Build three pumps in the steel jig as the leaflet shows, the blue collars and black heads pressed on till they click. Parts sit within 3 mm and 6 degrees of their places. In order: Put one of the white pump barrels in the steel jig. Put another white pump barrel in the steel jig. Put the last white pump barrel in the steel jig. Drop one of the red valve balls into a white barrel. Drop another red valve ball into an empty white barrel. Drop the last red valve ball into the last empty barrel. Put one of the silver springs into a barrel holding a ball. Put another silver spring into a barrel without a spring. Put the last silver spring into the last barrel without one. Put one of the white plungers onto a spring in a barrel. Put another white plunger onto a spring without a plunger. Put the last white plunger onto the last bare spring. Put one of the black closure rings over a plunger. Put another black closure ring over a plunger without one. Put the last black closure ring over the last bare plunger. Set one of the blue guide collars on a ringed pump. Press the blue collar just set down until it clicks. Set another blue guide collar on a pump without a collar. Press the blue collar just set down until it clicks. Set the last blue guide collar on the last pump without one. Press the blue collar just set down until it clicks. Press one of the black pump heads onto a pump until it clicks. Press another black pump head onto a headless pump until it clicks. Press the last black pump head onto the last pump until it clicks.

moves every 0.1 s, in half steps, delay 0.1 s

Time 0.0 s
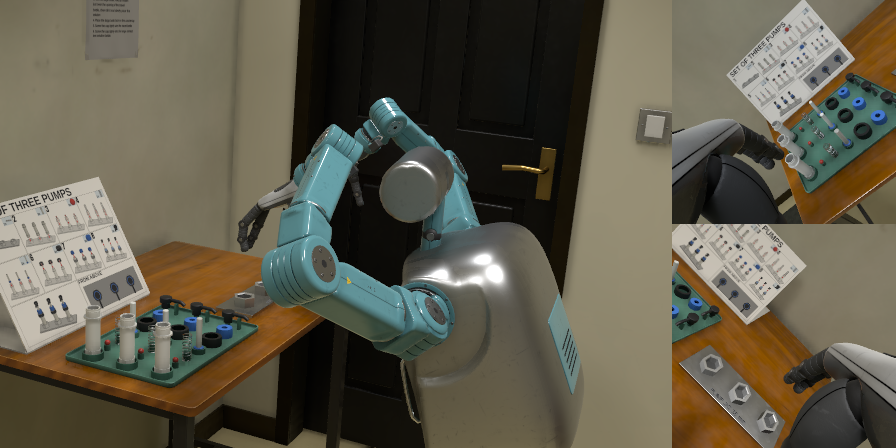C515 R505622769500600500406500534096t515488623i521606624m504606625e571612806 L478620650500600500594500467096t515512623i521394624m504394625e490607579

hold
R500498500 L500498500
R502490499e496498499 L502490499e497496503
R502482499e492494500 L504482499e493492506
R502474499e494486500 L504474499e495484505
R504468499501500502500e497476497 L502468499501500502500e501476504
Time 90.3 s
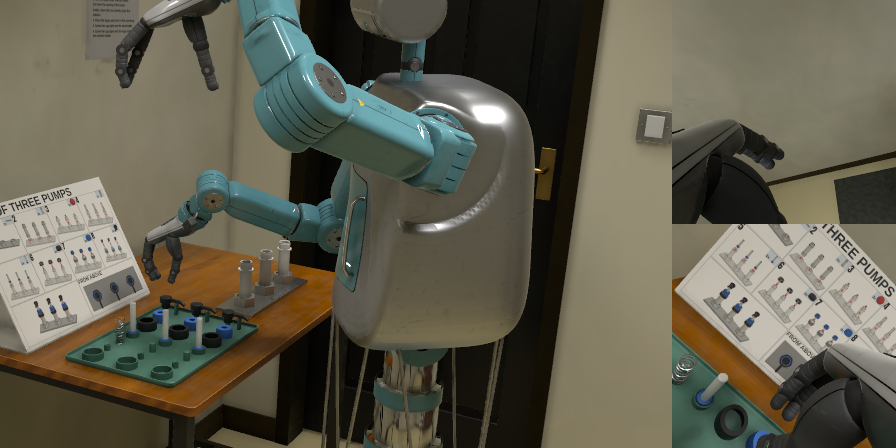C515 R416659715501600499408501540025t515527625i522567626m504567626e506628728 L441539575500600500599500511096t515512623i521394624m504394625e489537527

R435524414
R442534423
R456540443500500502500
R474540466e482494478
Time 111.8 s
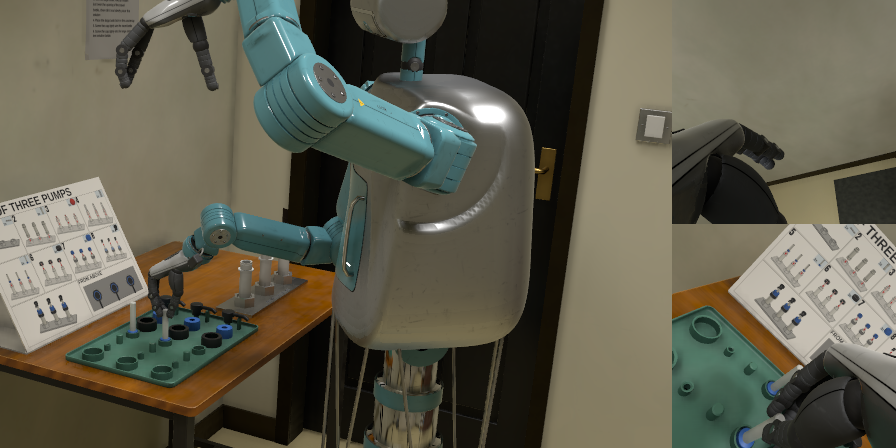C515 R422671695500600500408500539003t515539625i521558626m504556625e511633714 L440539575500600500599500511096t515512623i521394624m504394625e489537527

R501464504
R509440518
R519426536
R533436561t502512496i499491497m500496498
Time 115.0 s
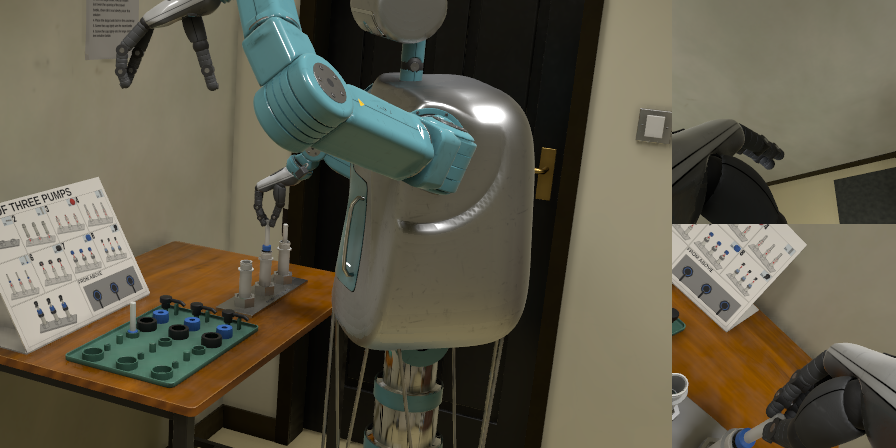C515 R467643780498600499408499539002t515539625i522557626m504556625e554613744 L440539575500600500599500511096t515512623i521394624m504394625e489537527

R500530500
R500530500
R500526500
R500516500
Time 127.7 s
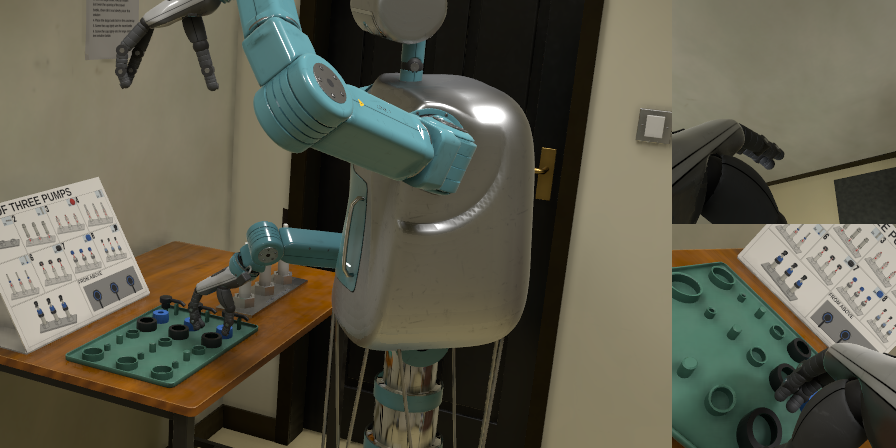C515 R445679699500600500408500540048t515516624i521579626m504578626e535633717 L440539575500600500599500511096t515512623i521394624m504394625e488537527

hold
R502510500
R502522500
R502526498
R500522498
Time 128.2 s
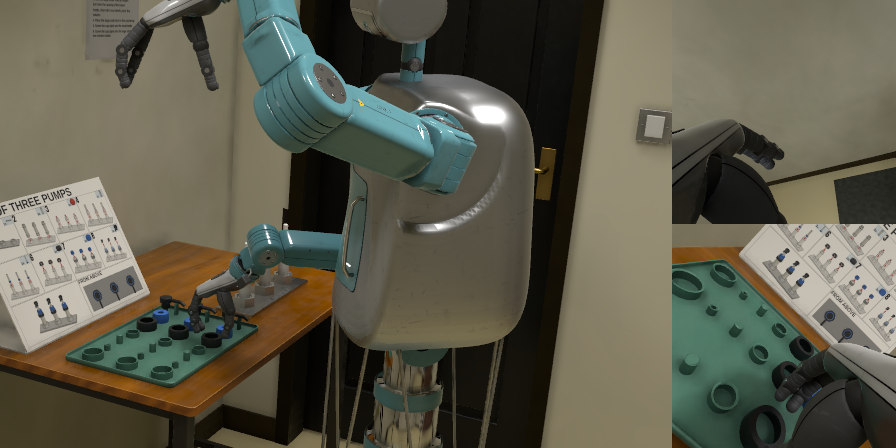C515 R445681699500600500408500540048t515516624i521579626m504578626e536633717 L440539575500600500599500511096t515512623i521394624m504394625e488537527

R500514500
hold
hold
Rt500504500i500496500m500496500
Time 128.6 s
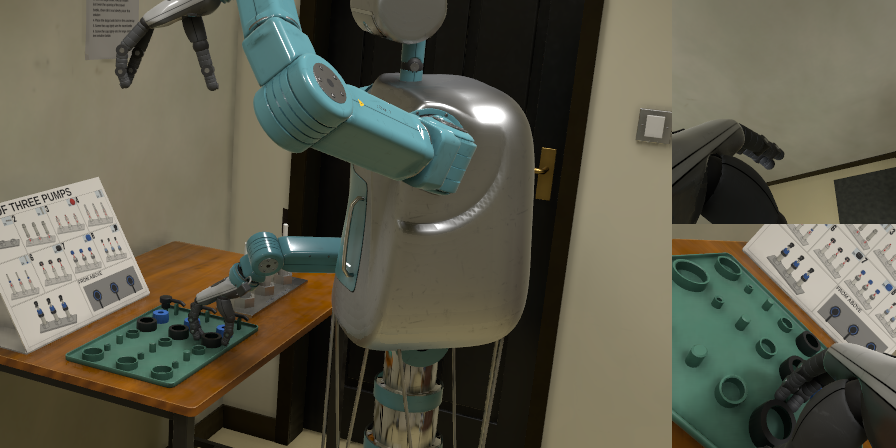C515 R445684699500600500408500540048t515516624i521579626m504578626e536633716 L440539575500600500599500511096t515512623i521394624m504394625e488537527

Rt500506500i500494500m500494500
Ri500494500
Rt500505500i500493500m500494500
Rt500499500i500498500m500494500
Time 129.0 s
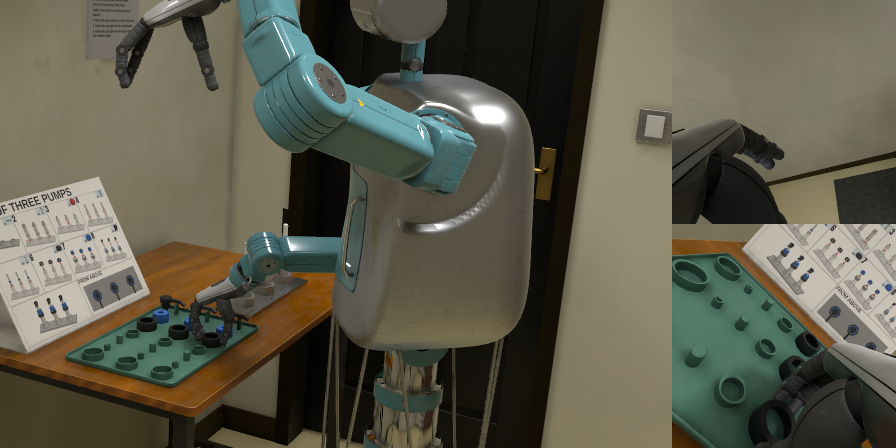C515 R445684699500600500408500540038t515520625i521574626m504573626e536633716 L440539575500600500599500511096t515512623i521394624m504394625e488537527

Rt500501499i500497499m500499499
Rt501507499i500495499m501499499
Rt501513498i499493499
R500496500t501513498m500498499
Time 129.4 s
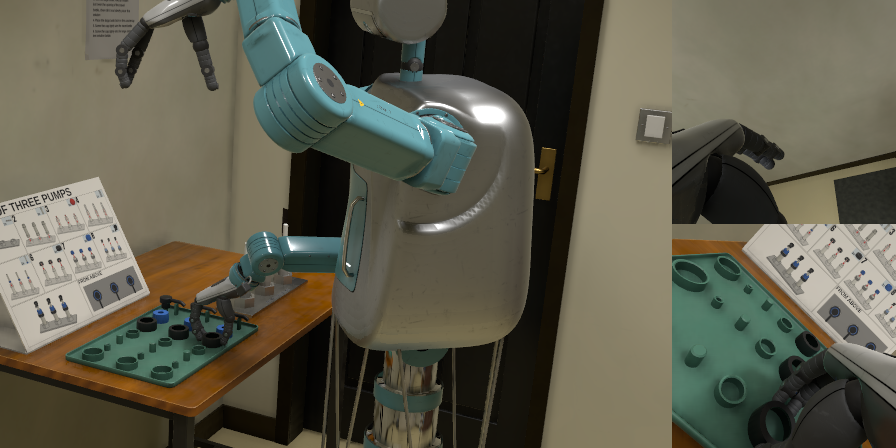C515 R445684699500600500408500540038t515519624i522572626m504571625e536633716 L440539575500600500599500511096t515512623i521394624m504394625e488537527

R500480500i499492498m500496499
R500460500i500491498
R500434502
R501410504t501512498
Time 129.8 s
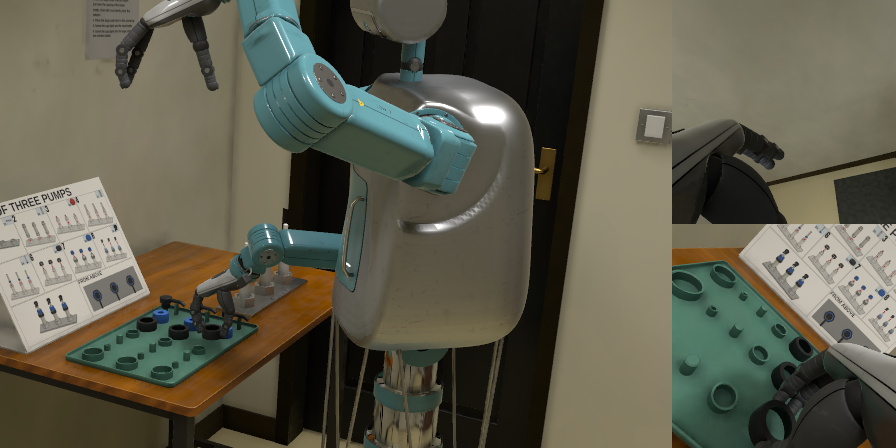C515 R445678699500600500408500540036t515521624i521572626m504571625e536633716 L440539575500600500599500511096t515512623i521394624m504394625e488537527

R503398515i499491498e480498519
R504396529
R508408553t501513498
R514424574
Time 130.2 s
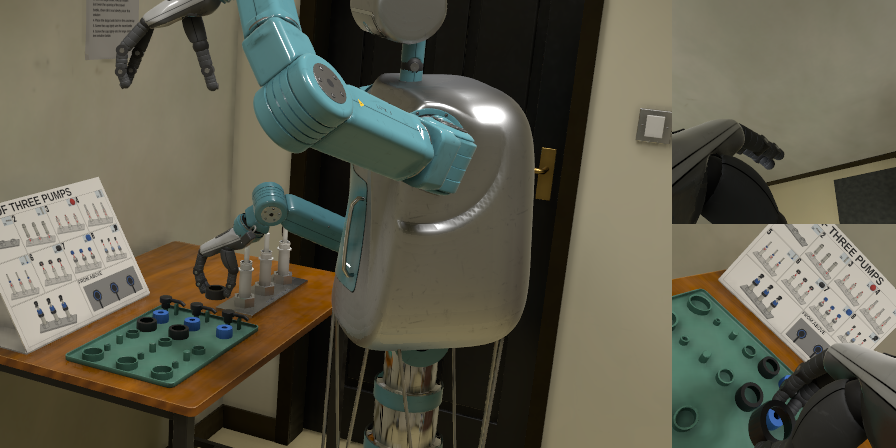C515 R445659702499600500408500540036t515521624i521572626m504571625e533633720 L440539575500600500599500511096t515512623i521394624m504394625e488537527

R516448593
R520470604502500498500
R524480609
R527482609
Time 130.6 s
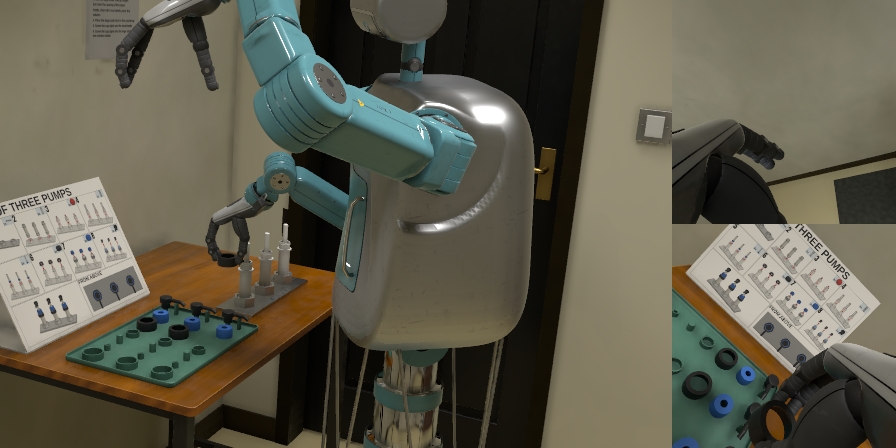C515 R449647721500600500408500540036t515521624i521572626m504571625e536628731 L440539575500600500599500511096t515512623i521394624m504394625e488537527

R532484608
R534484607
R535484605
R536484605
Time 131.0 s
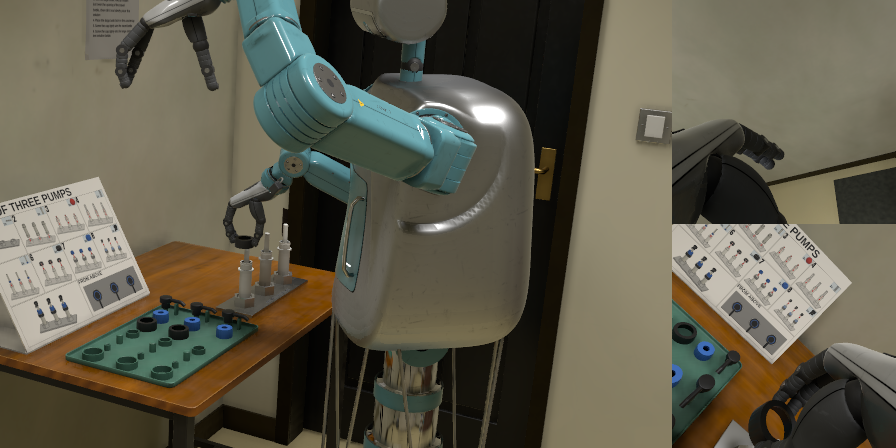C515 R457643747500600500408500540036t515521624i521572626m504571625e546620740 L441539575500600500599500511096t515512623i521394624m504394625e488537527

R536484605
R536484605
R536484605
R536484605
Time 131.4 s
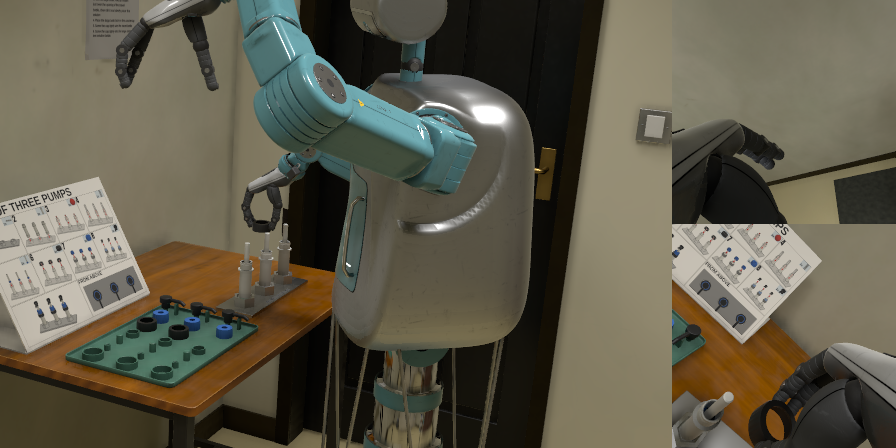C515 R464640769500600500408500540036t515521624i521572626m504571625e554613745 L440539575500600500599500511096t515512623i521394624m504394625e489537527

R538488605
R536492605
R533504600
R532516588
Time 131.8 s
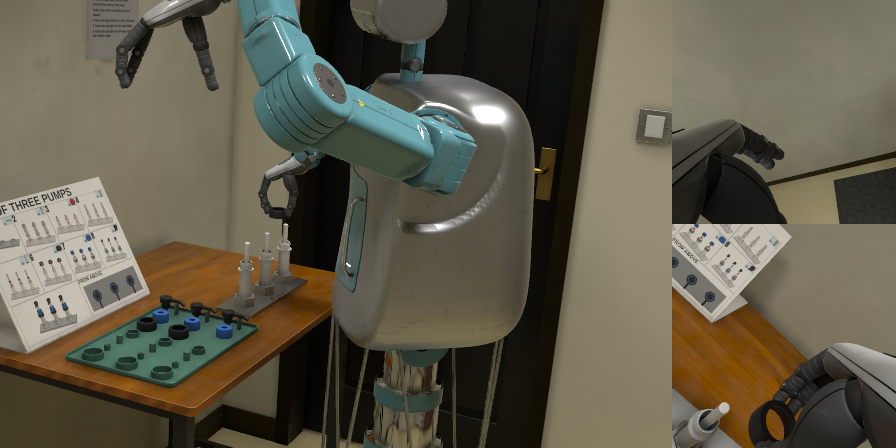C515 R472637792500600500408500540036t515521624i521572626m504571625e556607750 L441539575500600500599500511096t515512623i521394624m504394625e488537527

R521526559
R511530529
R504522509
hold
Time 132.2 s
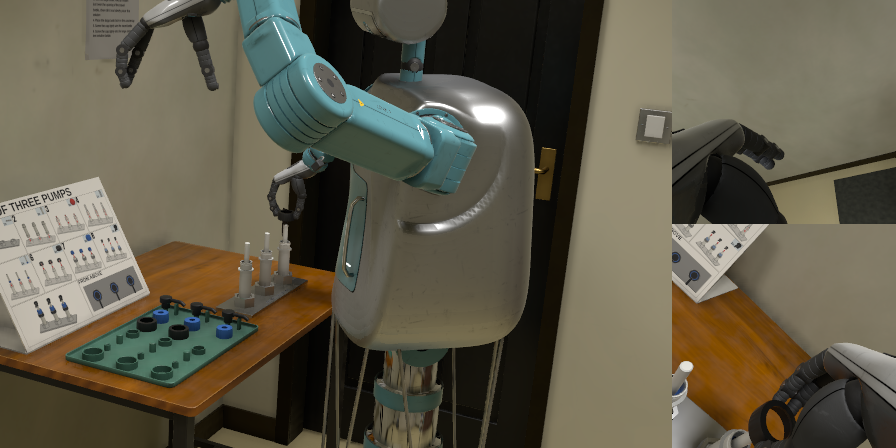C515 R476643803500600500408500540036t515521624i521572626m504571625e555605752 L440539575500600500599500511096t515512623i521394624m504394625e488537527

R500502500
hold
hold
R498518500
R498538500
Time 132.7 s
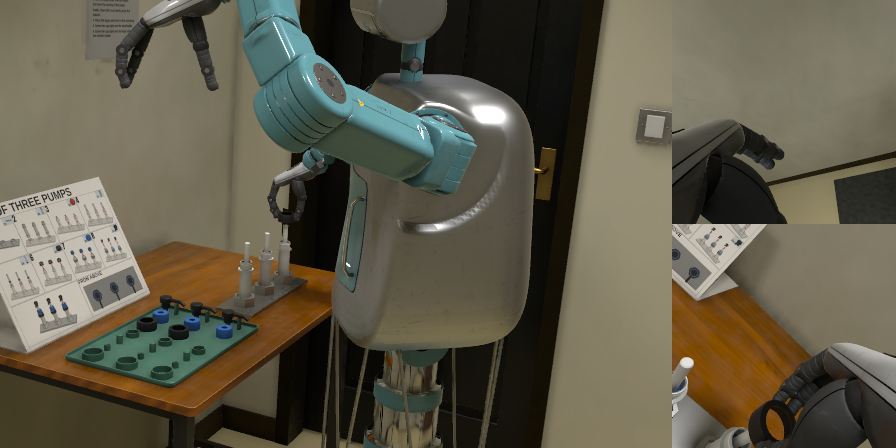C515 R476644803500600501408500540036t515521624i521572626m504571625e555606752 L440539575500600500599500511096t515512623i521394624m504394625e488537527

R498558500
R498568500
R500562500
R500550500
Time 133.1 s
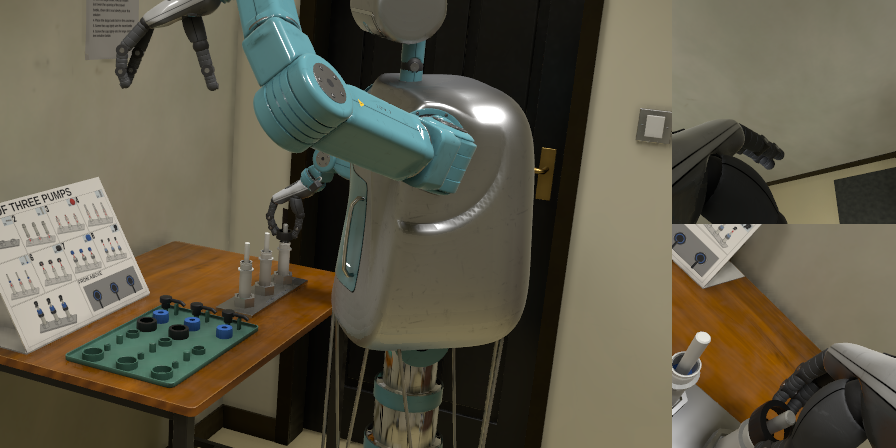C515 R476655803500600500408500540036t515521624i521572626m504571625e554609750 L440539575500600500599500511096t515512623i521394624m504394625e488537527

R500540500
R500532500
R500520500
hold
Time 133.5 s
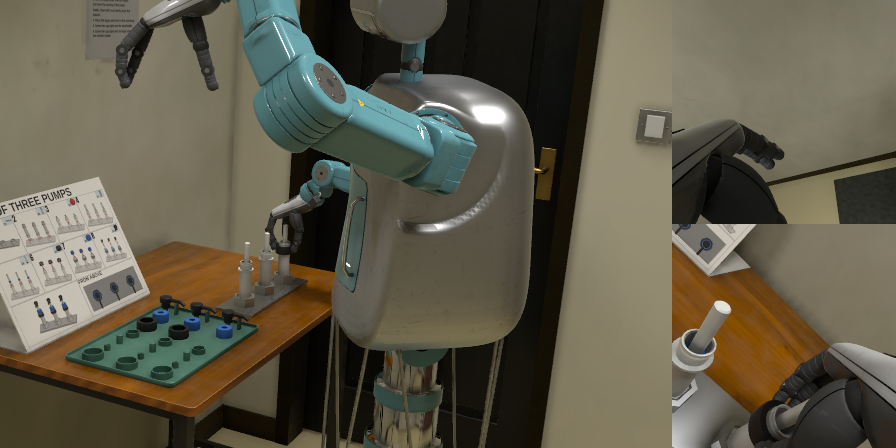C515 R476665803500600500408500540036t515521624i521572626m504571625e552612748 L440539575500600500599500511096t515512623i521394624m504394625e488537527

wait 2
Rt500506499i500496499m500498499
Rt500499500i500499500m500499500
Ri500501500m500501500
Rt500499500i500502500m500502500
Rt500499500i500503500m500503500
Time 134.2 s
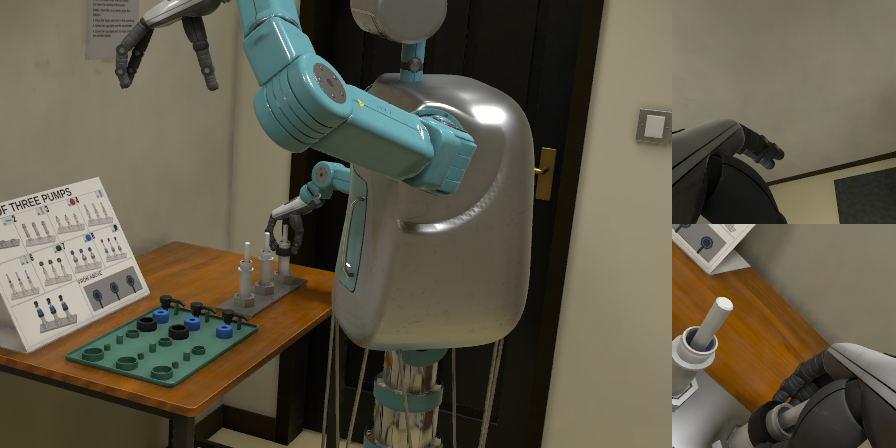C515 R476665803500600500408500540039t515519625i521573626m504572625e552612748 L440539575500600500599500511096t515512623i521394624m504394625e488537527

Rt500498500i500503500m500503500
Rt500495500i500505500m500505500
Rt500497500i500503500
hold
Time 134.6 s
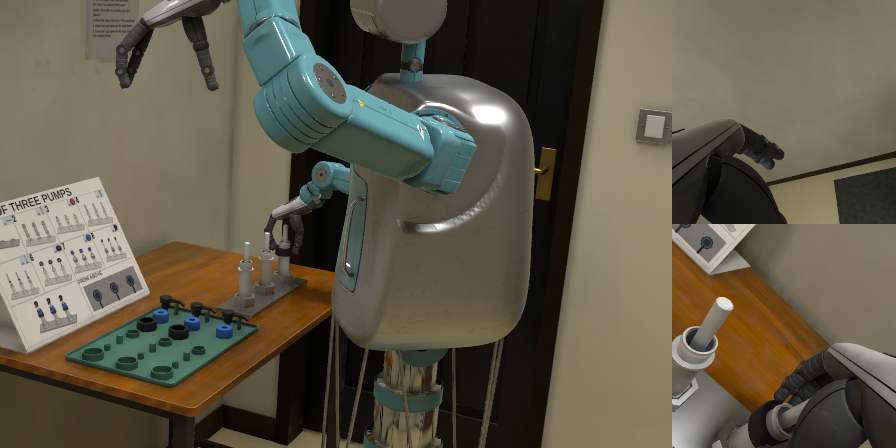C515 R476665803500600500408500540044t515517625i522577626m504575625e552612748 L440539575500600500599500511096t515512623i521394624m504394625e488537527

hold
R500490500
R500474498
R499450496
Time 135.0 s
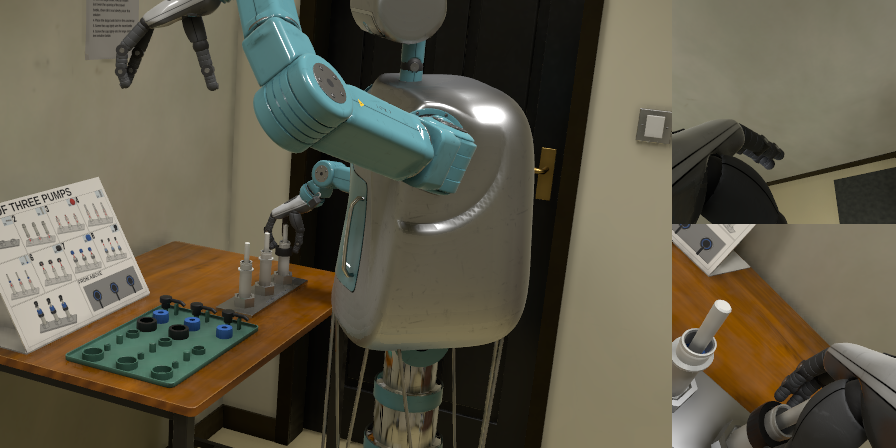C515 R476663803500600500408500540048t515515625i522578626m504578625e552612748 L440539575500600500599500511096t515512623i521394624m504394625e488537527

R496426489
R487414475
R477416453
R464436432
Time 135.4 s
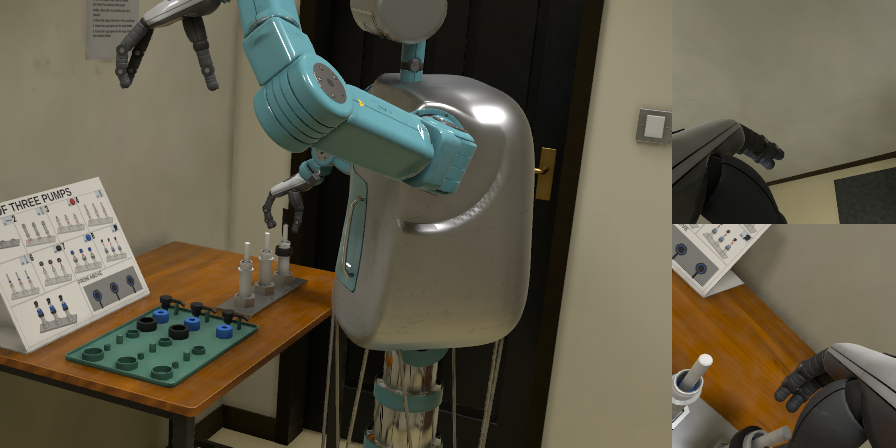C515 R474648799500600501408500540048t515515625i522578626m504578625e555608750 L441539575500600500599500511096t515512623i521394624m504394625e488537527

R457462416
R453484409
R451502405
R449510404
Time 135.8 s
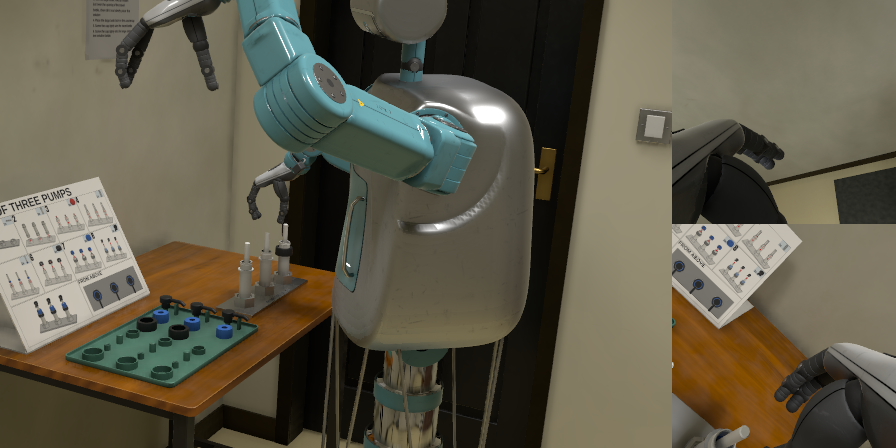C515 R465640781500600501408500540048t515515625i522578626m504578625e554609749 L440539575500600500599500511096t515512623i521394624m504394625e488537527

R449512404
R450512403
R452514403
R451512405
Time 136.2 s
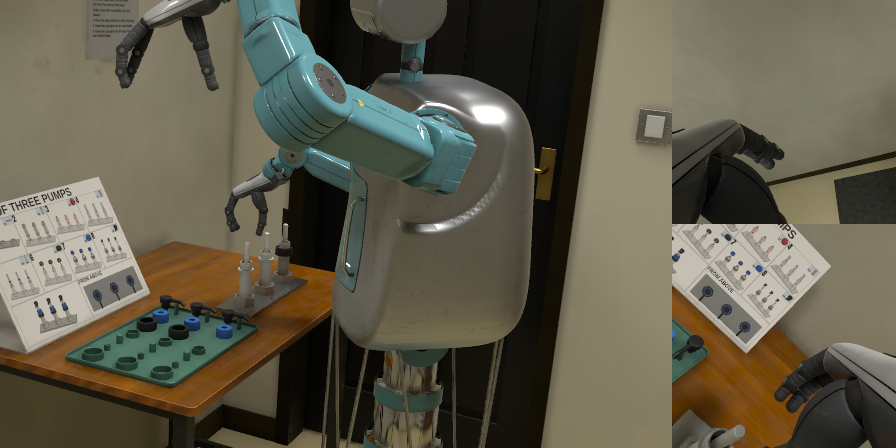C515 R454643760500600501408500540048t515515625i522578626m504578625e547615747 L440539575500600500599500511096t515512623i521394624m504394625e488537527

R449512404
R449512404
R451514405
R451514405
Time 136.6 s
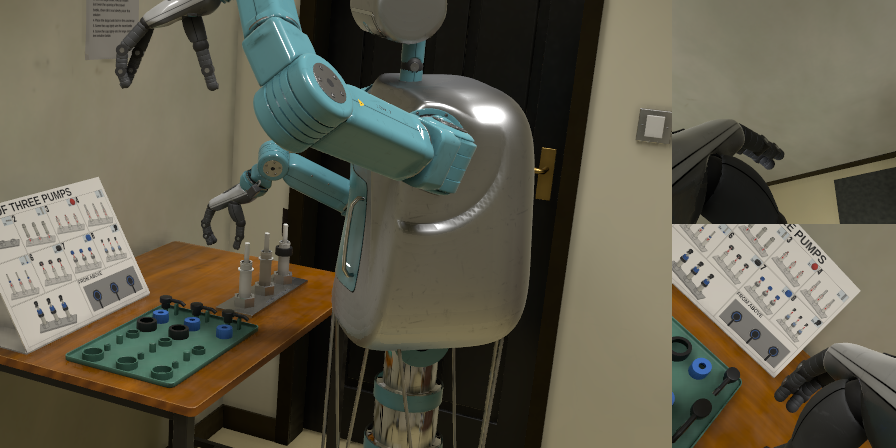C515 R443646740500600501408500540048t515515625i522578626m504578625e535621744 L440539575500600500599500511096t515512623i521394624m504394625e488537527

R451516405
R453526407
R454542412
R460560425498498502500
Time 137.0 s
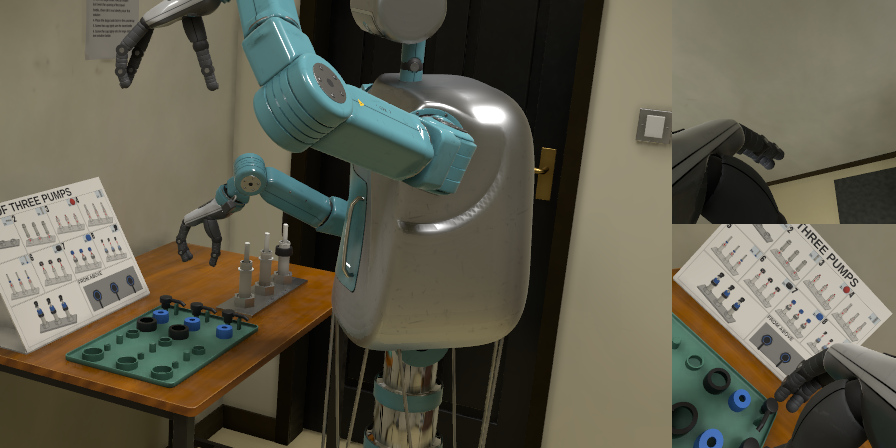C515 R433651720501600501408500540048t515515625i522578626m504578625e521627735 L440539575500600500599500511096t515512623i521394624m504394625e488537527

R469578441
R480590457
R489594475
R496582489
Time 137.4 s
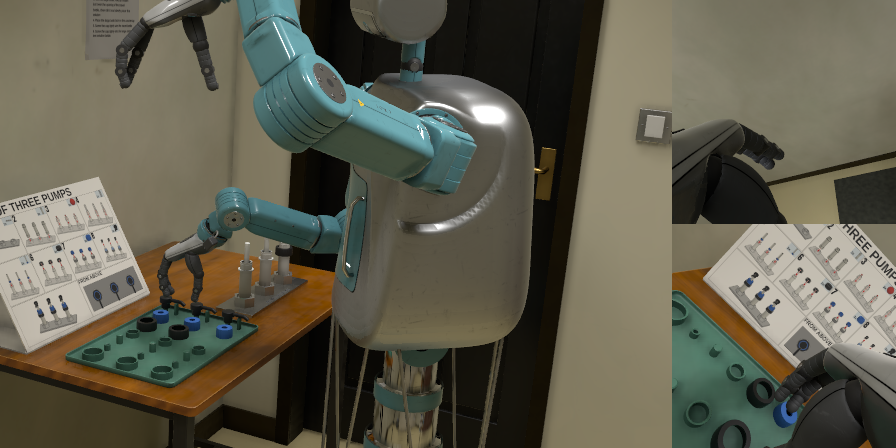C515 R427668708500600500408500539048t515515625i522578626m504578625e517631724 L440539575500600500599500511096t515512623i521394624m504394625e488537527

R500560498
R502536502
R502516502
hold
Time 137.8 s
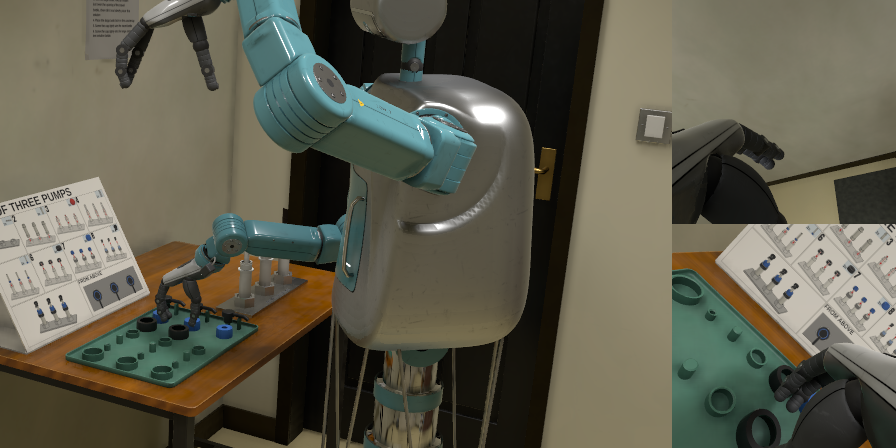C515 R426679707500600500408500539048t515515625i522578626m504578625e518633722 L440539575500600500599500511096t515512623i521394624m504394625e488537527

hold
hold
R500510500
R500522500
R500526500
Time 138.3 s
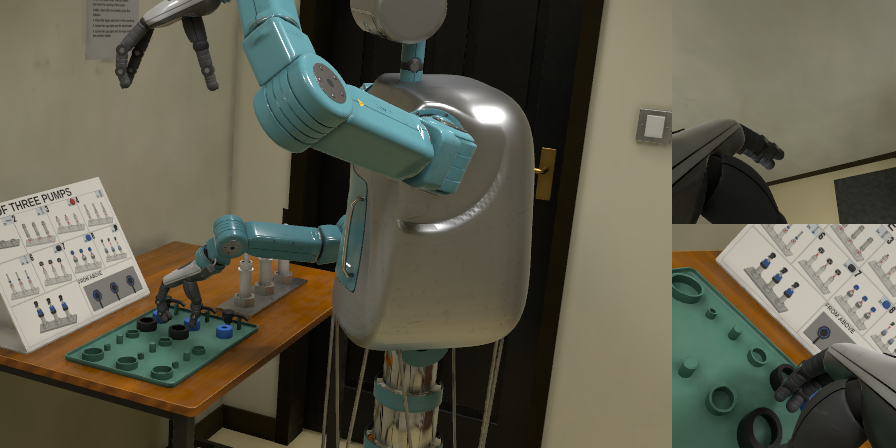C515 R426680707500600500408500539048t515515625i522578626m504578625e519633721 L440539575500600500599500511096t515512623i521394624m504394625e488537527

R500524500500502500500
hold
R500504500
hold
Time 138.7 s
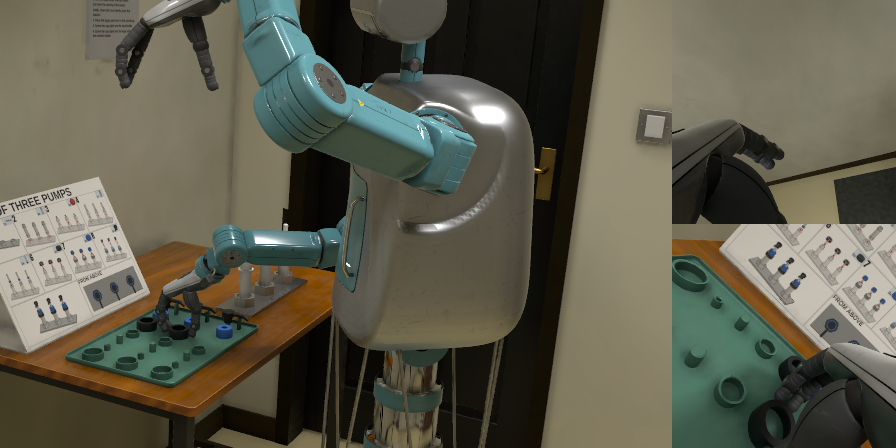C515 R426684707500600500408500540048t515515625i522578626m504578625e519633720 L440539575500600500599500511096t515512623i521394624m504394625e488537527

Rt500506500i500494500m500495500
hold
Rt500506500i500494500m500495500
Rt500501500m500495500
Ri499499500m500495500
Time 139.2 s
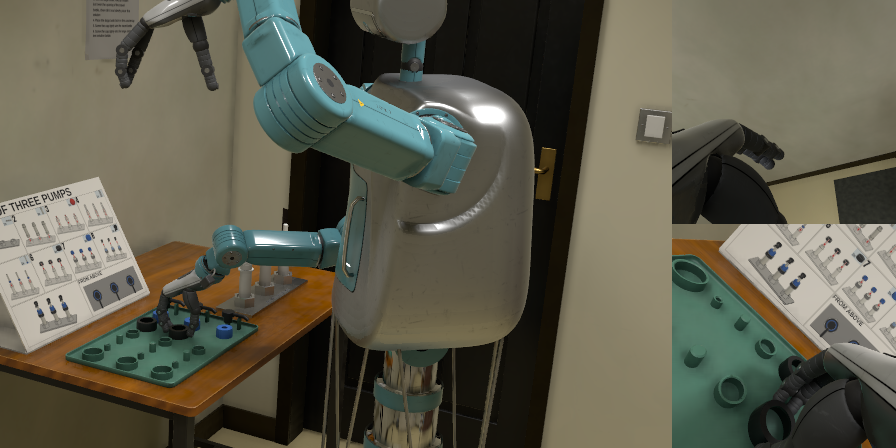C515 R426684707500600500408500540039t515519625i522574626m504573625e519633720 L440539575500600500599500511096t515512623i521394624m504394625e488537527

Rm500495500
Rt501506499i500496499m500500499
Rt501511498i500493498m500500499
Rt501509498i500494499
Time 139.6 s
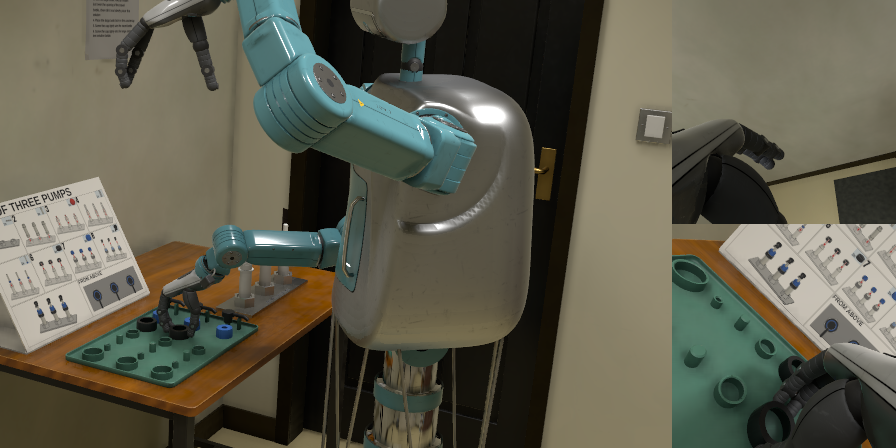C515 R426684707500600500408500540038t515518625i521572626m504570626e519633720 L440539575500600500599500511096t515512623i521394624m504394625e488537527

Rt500509498m500498499
R500490500i500493499
R500474500e496496511
R502450502t501509499m501497500
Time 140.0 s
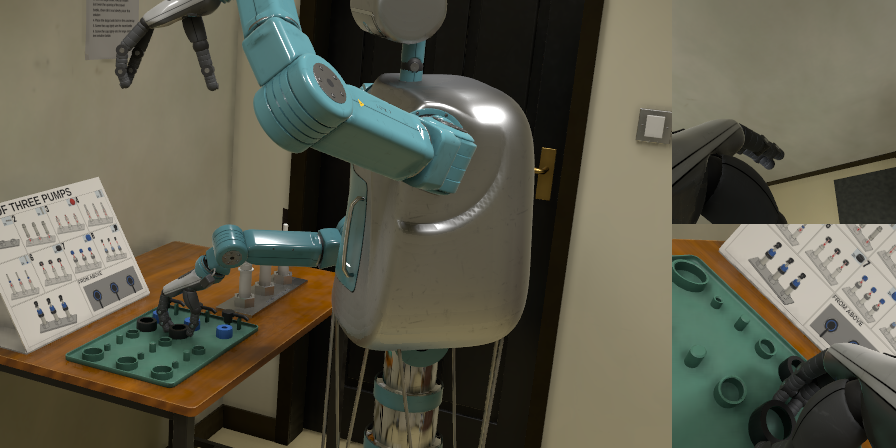C515 R427684707500600500408500540036t515520624i521572626m504571625e519633720 L440539575500600500599500511096t515512623i521394624m504394625e488537527

R504426509
R510412520
R518408534t501511498i499492498m500497499
R527416550t501512498i499491498m500496499
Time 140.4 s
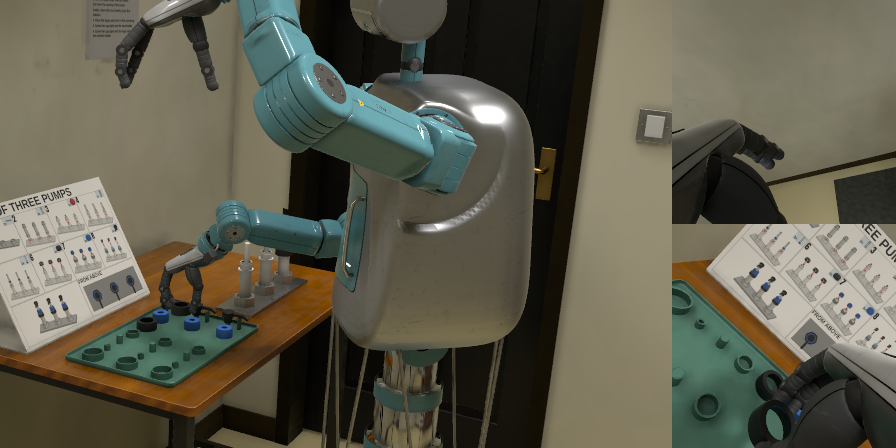C515 R428669709499600500408500540036t515520624i522572626m504571626e519632725 L440539575500600500599500511096t515512623i521394624m504394625e488537527

R536428566
R542442577
R547454585
R548464589
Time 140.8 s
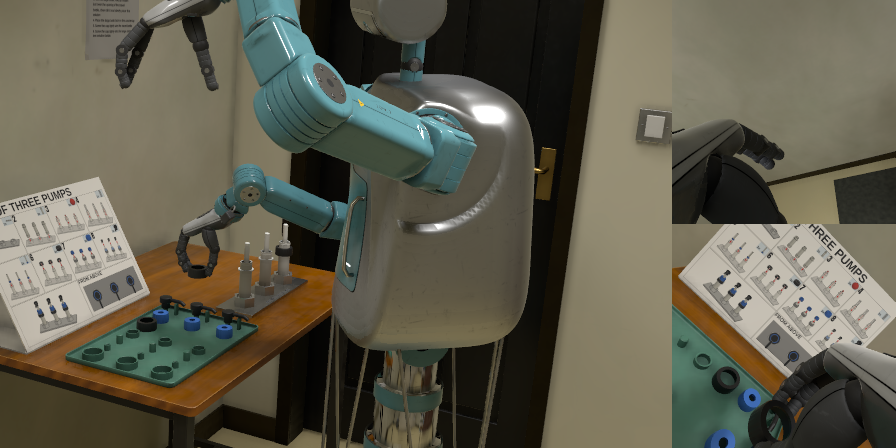C515 R435653722499600500408500540036t515520624i522572625m504571625e524627735 L440539575500600500599500511096t515512623i521394624m504394625e489537527

R548470589
R547474591
R549474591
R549472591
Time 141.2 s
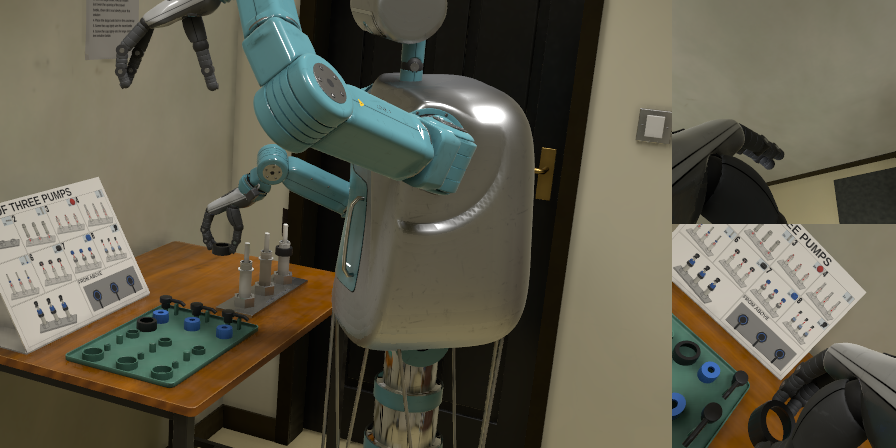C515 R445646741500600500408500540036t515520624i522572625m504571625e536620745 L440539575500600500599500511096t515512623i521394624m504394625e489537527

R549472591
R549476593
R549478593
R548488589
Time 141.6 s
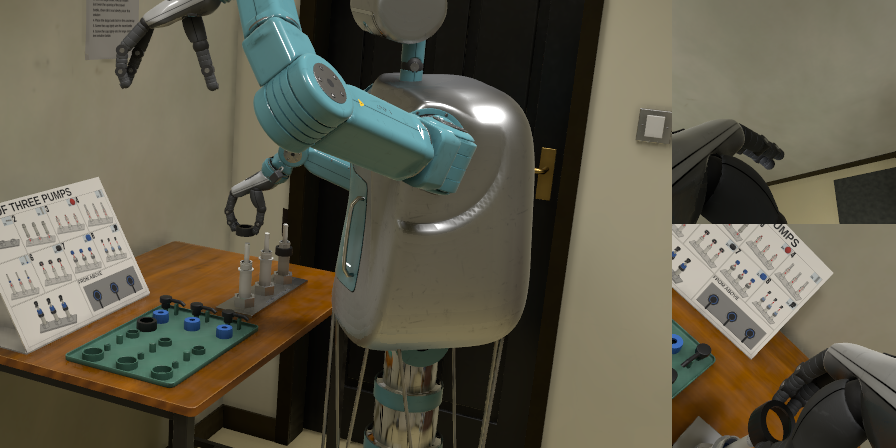C515 R456640761500600499408500540036t515520624i522572625m504571625e548613749 L440539575500600500599500511096t515512623i521394624m504394625e489537527

R545500582
R534514564
R521526539
R509526516
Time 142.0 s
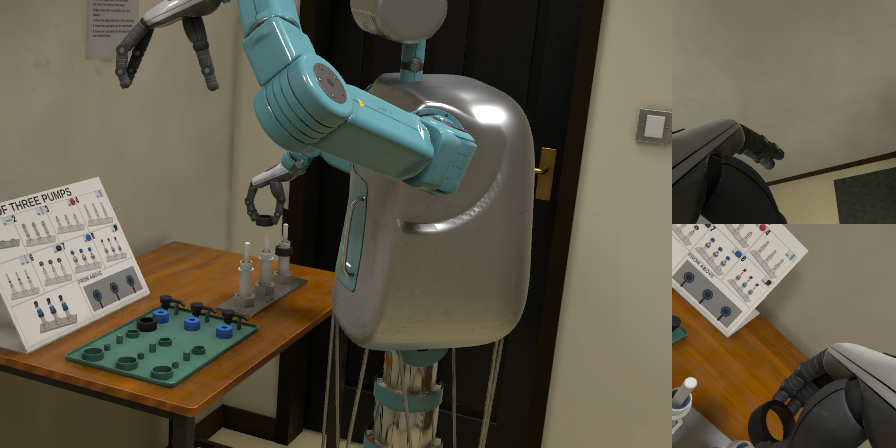C515 R465640778500600499408500540036t515520624i522572625m504571625e555608749 L441539575500600500599500511096t515512623i521394624m504394625e489537527

hold
R500502500
hold
hold
R498520500504500501500
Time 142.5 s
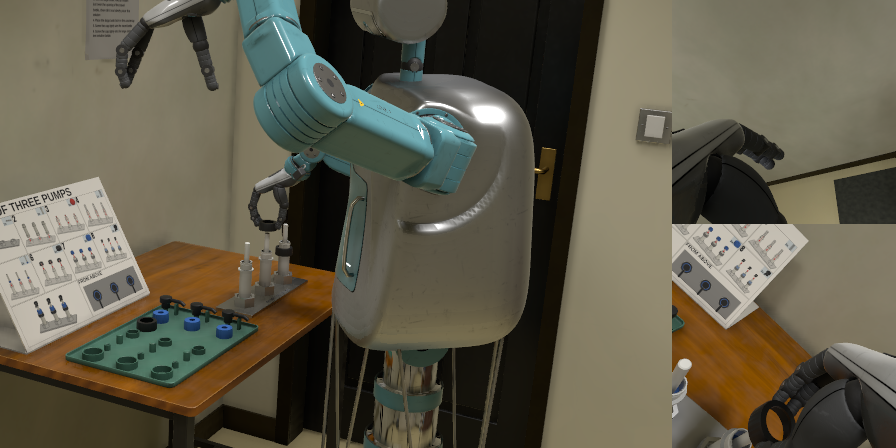C515 R466643780500600500408500540036t515520624i522572625m504571625e556609748 L440539575500600500599500511096t515512623i521394624m504394625e489537527

R498540500506500503500
R500558500
R500568500
R500564500
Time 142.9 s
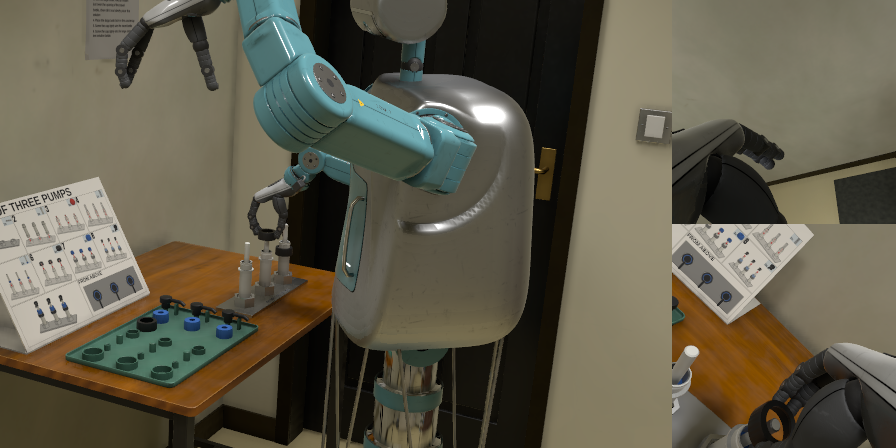C515 R466651780499600502408498540036t515520624i522572625m504571625e556611745 L440539575500600500599500511096t515512623i521394624m504394625e488537527

R500550500t502513498m500496498
R502540500
R500532498
R500518500
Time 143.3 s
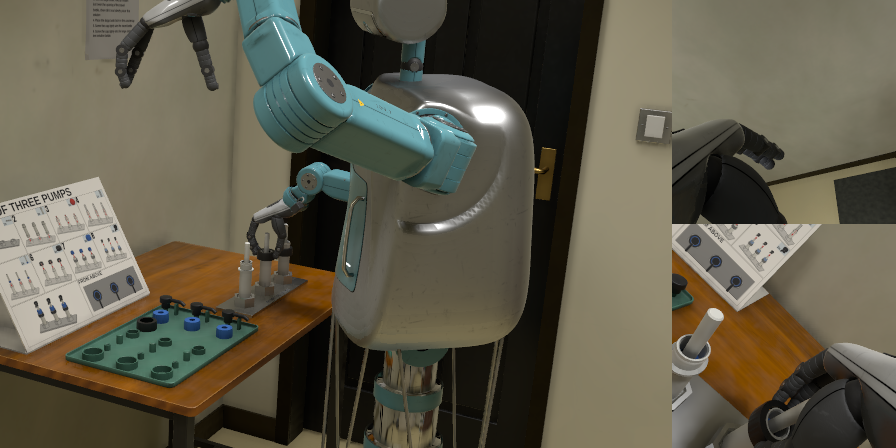C515 R466661780499600502408498540036t515520624i522572625m504571625e555615742 L440539575500600500599500511096t515512623i521394624m504394625e488537527

R500506500
hold
hold
Rt501509499i499493499m500498500
Rt500503500i500498500m500499500
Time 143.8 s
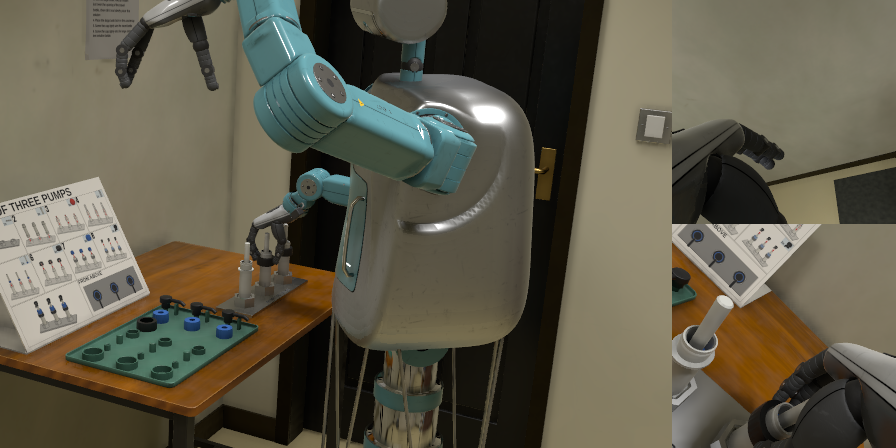C515 R466665780498600502408498540036t516520624i521572625m504570625e555615741 L440539575500600500599500511096t515512623i521394624m504394625e488537527

Rt500499500i500501500m500501500
Rt500499500i500501500m500501500
Rt500498500i500502500m500502500
Rt500498500i500502500m500503500
